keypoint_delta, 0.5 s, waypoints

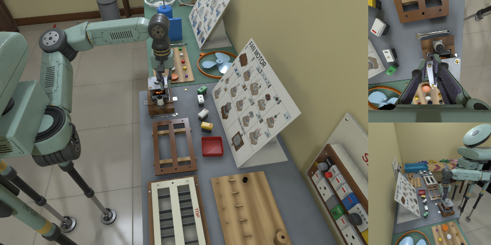R -100 639 777, 0 100 0, -100 0 2, 14. Base. Camera 770, -3 75 66, 100 4 0

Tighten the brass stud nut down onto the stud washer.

R506500504480501531520501468 B500500500
